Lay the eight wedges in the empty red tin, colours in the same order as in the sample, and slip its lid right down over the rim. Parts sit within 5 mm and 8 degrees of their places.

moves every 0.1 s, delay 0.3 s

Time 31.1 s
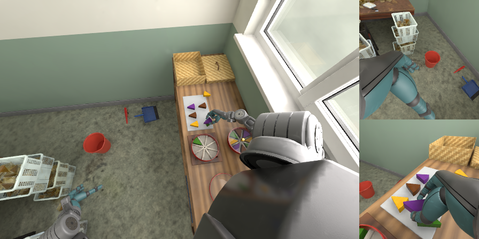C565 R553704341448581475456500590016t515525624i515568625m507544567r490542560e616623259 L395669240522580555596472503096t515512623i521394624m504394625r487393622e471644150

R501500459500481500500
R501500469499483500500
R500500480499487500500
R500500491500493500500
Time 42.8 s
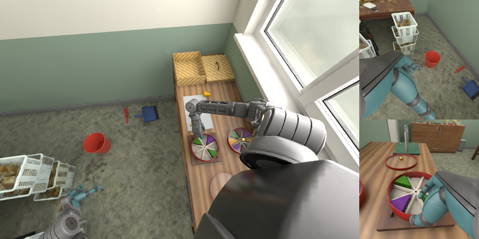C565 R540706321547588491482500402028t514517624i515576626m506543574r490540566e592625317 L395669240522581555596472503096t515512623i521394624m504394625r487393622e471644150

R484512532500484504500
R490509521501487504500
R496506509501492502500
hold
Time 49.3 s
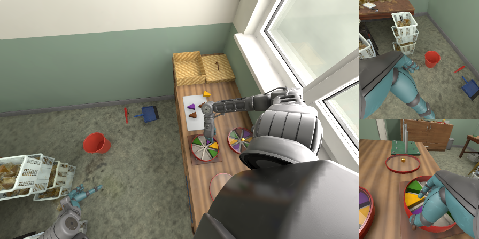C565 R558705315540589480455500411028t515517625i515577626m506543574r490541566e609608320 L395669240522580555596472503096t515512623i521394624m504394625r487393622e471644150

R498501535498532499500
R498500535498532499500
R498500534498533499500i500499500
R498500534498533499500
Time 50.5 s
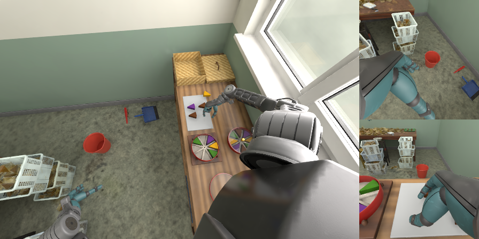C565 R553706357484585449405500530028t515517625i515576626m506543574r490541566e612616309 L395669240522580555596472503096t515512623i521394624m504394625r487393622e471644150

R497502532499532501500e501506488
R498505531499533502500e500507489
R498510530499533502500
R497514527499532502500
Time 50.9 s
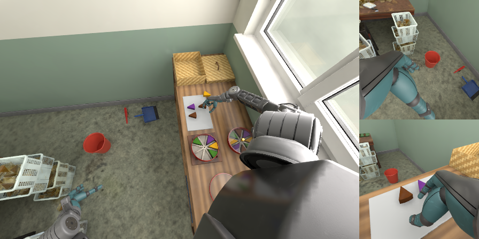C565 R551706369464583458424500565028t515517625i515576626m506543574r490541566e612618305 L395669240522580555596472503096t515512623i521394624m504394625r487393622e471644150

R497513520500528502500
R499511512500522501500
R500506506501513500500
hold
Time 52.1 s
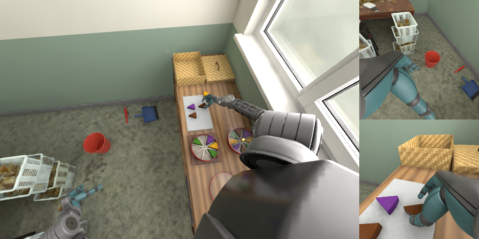C565 R549715384442581489482500598028t515517625i515576626m506543574r490541566e609625299 L395669240522581555596472503096t515512623i521394624m504394625r487393622e471644150

R500505500
R500503499t500506500i500494500
Rt500505500i500493500
R500501500t500505500i500493500
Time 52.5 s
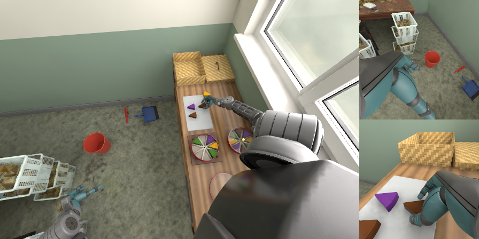C565 R548718384442581489482501598023t515520625i515573626m506543574r490541566e606628299 L395669240522580555596472503096t515512623i521394624m504394625r487393622e471644150

Rt500503499i500496499
Rt500506498i500494498m500500498r500500498
R500499500m500500497r500500497
R500492500t500508499i501493499m500500497
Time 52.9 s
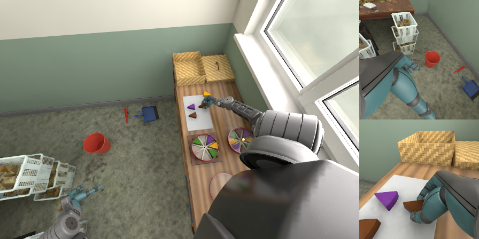C565 R548719385442581489482501598017t515523625i515568626m506543574r490541566e605628299 L395669240522580555596472503096t515512623i521394624m504394625r487393622e471644150

R500483499501498500500m500500497r500500497
R500473494501492500500i501492499m500500497r500500497e522479504
R499467487500486500500i501492498m500500497e524476504
R498471475500480500500m500500497r500501498e520481498
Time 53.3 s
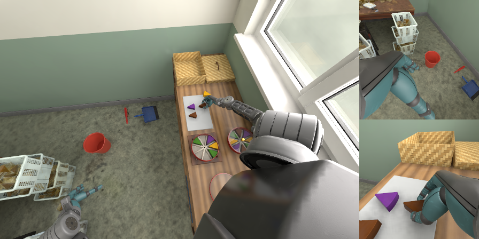C565 R548716384442581488481500598016t515524625i515568626m507544570r490541562e608626299 L395669240522580555596472503096t515512623i521394624m504394625r487393622e471644150

R496481465500476500500
R495491458500474500500
R494497458499474500500
R494499457499474501500
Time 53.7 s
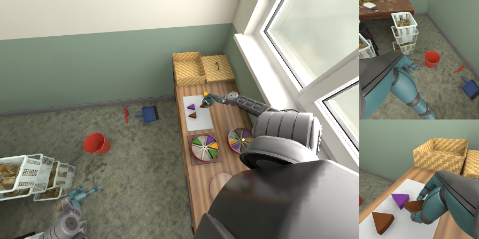C565 R548706376446581477461500592016t515524625i515567626m507544567r490541559e615619299 L395669240522580555596472503096t515512623i521394624m504394625r487393622e471644150

R494500457499474501500e503496500
R495500456500474500500e504494503
R495500457500474500500e503493505
R494500457500474500500e502494505
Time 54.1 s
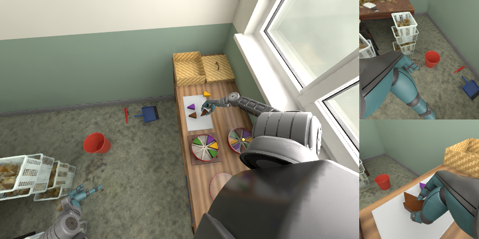C565 R546704356460581457427500568016t515524625i515567626m507544566r490542559e618617296 L395669240522580555596472503096t515512623i521394624m504394625r487393622e471644150

R493500457500474500500e501495507
R493500456500474500500e501495508
R494500456499475500500e500495509
R494500457499475500500e498495511
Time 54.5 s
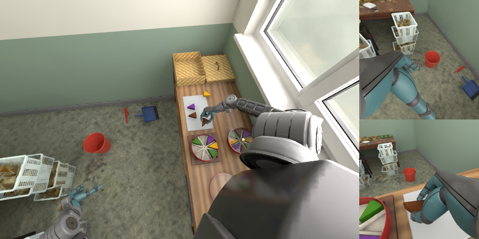C565 R545704340476581447409500542016t515524625i515567626m507544566r490542559e619615298 L395669240522580555596472503096t515512623i521394624m504394625r487393622e471644150

R494500460500475500500
R495500470500478500500
R497500481500483499500
R498499492500490500500
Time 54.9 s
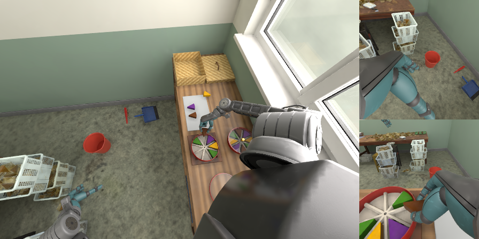C565 R543704321496581441400500507016t515524625i515567626m507544566r490542559e619613301 L395669240522580555596472503096t515512623i521394624m504394625r487393622e471644150

R500499497500496500500
hold
R500500500
hold
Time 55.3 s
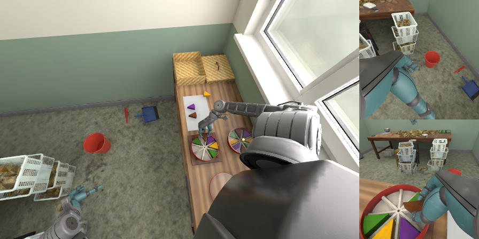C565 R543704314508581442401500486016t515524625i515567626m507544566r490542559e617612306 L395669240522580555596472503096t515512623i521394624m504394625r487393622e471644150

hold
R499500500
hold
hold
hold
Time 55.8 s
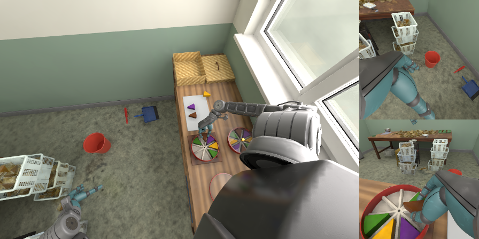C565 R543704314509581442401500486016t515524625i515567626m507544566r490542559e617612306 L395669240522580555596472503096t515512623i521394624m504394625r487393622e471644150

R499507499t502508498
R498515499
R499518499
R500517500
R500514500
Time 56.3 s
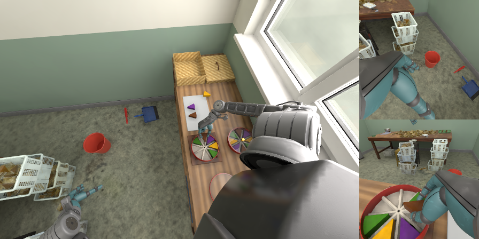C565 R542705314508581442401500486016t515524625i515567626m507544566r490542559e616613306 L395669240522580555596472503096t515512623i521394624m504394625r487393622e471644150

R500512499
R500508500
R500506500t500506499i500495499
R500503500t500502500i500498500
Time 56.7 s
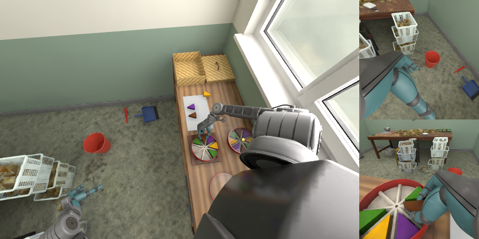C565 R542712314508581442401500486016t516524624i515567626m507544566r490542559e613618305 L395669240522580555596472503096t515512623i521394624m504394625r487393622e471644150

R500502500t500499500i500501500
Rt500497500i500503500
Rt500497500
hold
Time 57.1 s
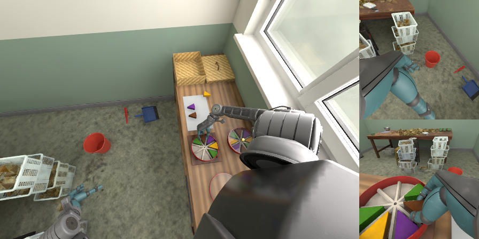C565 R542715314508581442401500486017t516524625i515568626m507544566r490542559e612619304 L395669240522580555596472503096t515512623i521394624m504394625r487393622e471644150

hold
hold
hold
hold
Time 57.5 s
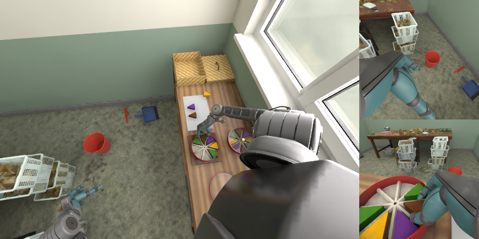C565 R542715314508581442401500486021t516521625i515571626m507544566r490542559e612620304 L395669240522580555596472503096t515512623i521394624m504394625r487393622e471644150

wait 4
R501493500
R501487500
R500489500t500501500i500502500m500500502r500499502e506498494
Ri500501500m500500505r500499504e501509485
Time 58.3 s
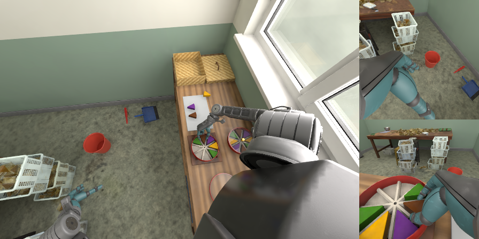C565 R542715314508581442401500486021t516521625i515571626m507544566r490542559e612620304 L395669240522580555596472503096t515512623i521394624m504394625r487393622e471644150

Rm500500506r500499505e497516479
R500500499m500500505r500500504e495517477
R501496502500502500500t499496500i500504500r500500503e496514476
R502487507501507500500e504505477
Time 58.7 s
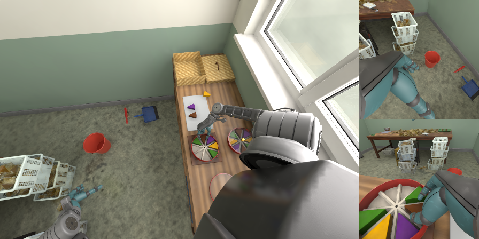C565 R542711314508581442401500486021t516522625i515572626m507543571r490541563e613621299 L395669240522580555596472503096t515512623i521394624m504394625r487393622e471644150

R505482516503513500500m499500501e511496481
R508487530504520499500
R510494541505524499500m500500501
R510498548506526499500
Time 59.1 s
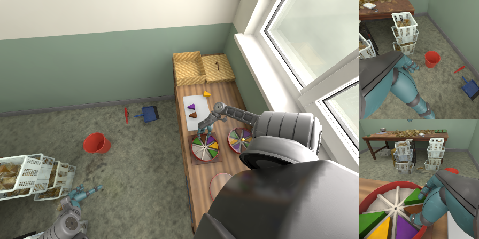C565 R542708316504582442400500493026t515518625i515575626m507543573r490541566e613624292 L395669240522581555596472503096t515512623i521394624m504394625r487393622e471644150

R511499550506526499500
R511500551506526498500
R510500550505526497500
R510500550505526496500
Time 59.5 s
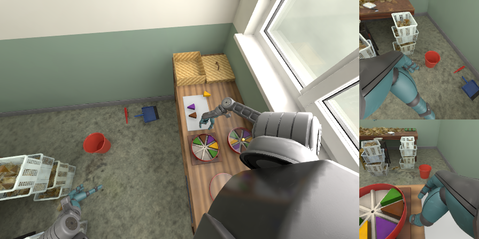C565 R546705336485586452405501531027t515518625i515576626m506543574r490541566e616623287 L395669240522580555596472503096t515512623i521394624m504394625r487393622e471644150

R510500550505526496500
R509499551505526496500
R509499551504526496500
R509499550504526495500
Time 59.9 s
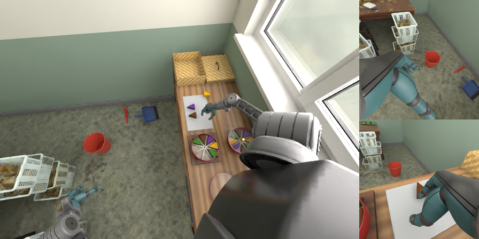C565 R550706357474590465422502563027t515518625i515576626m506543574r490541566e614625287 L395669240522580555596472503096t515512623i521394624m504394625r487393622e471644150

R509499550504526494500
R509500550503526494500
R508500551502526494500
R508502551501526494500
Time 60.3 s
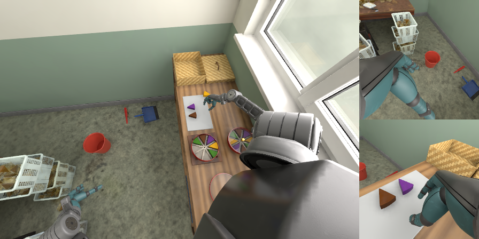C565 R553705378470593480450502587027t515518625i515576626m506543574r490541566e611626291 L395669240522580555596472503096t515512623i521394624m504394625r487393622e471644150

R507505550501526493500
R507511548501526493500
R506514542500525494500
R504513530499521494500
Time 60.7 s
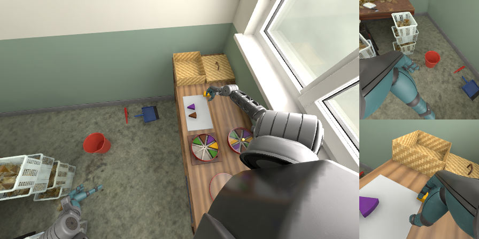C565 R557706400473596493485503599027t515518625i515576626m506543574r490541566e603629300 L395669240522580555596472503096t515512623i521394624m504394625r487393622e471644150

R502510518499515495500
R501506508500508497500
hold
hold
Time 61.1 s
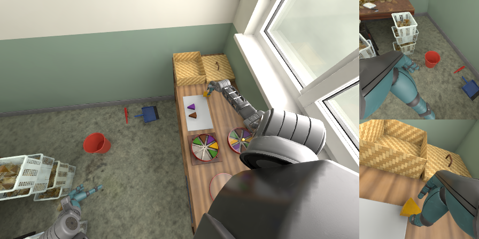C565 R559711414478598500515504599027t515518625i515576626m506543574r490541566e588634307 L395669240522580555596472503096t515512623i521394624m504394625r487393622e471644150

hold
R499509498500499499500
R498517497500499498500
R498518497
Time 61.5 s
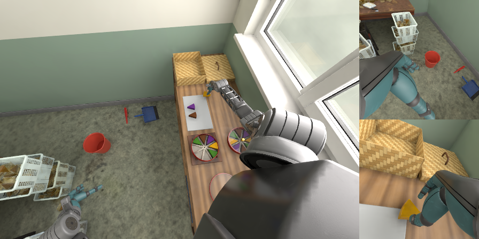C565 R559711415479598501517503598027t515518625i515576626m506543574r490541566e587635307 L395669240522580555596472503096t515512623i521394624m504394625r487393622e471644150

R499513499t500506500i500493500
R500508500
R500504500t500505500i500492500
Rt500505500i500492500
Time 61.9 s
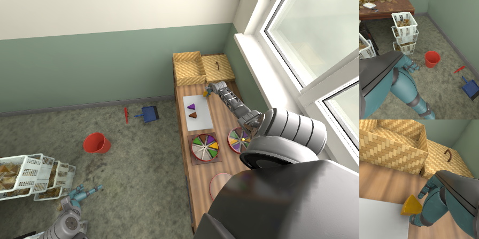C565 R559718414481598500517503599025t515519625i515574626m506543574r490541566e584635308 L395669240522581555596472503096t515512623i521394624m504394625r487393622e471644150

Rt500501500i500497499
Rt501504499i501494498m500500499r500500499
R500501500t501506499i501493498m500500497r500500497
Rt501507499
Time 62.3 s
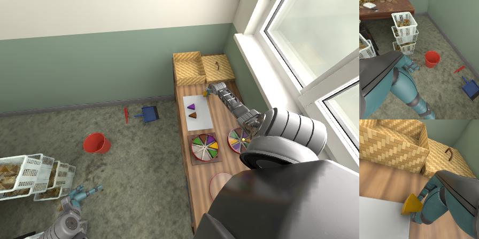C565 R559719414481598500517503599018t515523625i515568627m506543574r490541566e584635309 L395669240522580555596472503096t515512623i521394624m504394625r487393622e471644150

Rt500507499m500500497r500500497
R500499500m500500497r500500497
R500492500i501494499m500500497
R500483499m500500497r500501498
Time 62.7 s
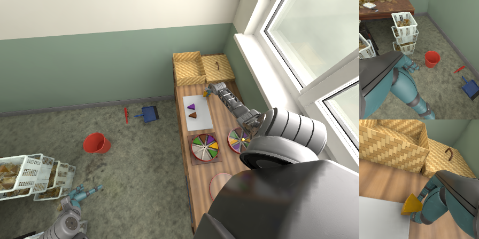C565 R559719414481598500517503599017t515523625i515567625m507544572r490541563e583635309 L395669240522580555596472503096t515512623i521394624m504394625r487393622e471644150

R498473492500499499500
R496468482500498499500
R492472468500497498500
R489480457500496498500
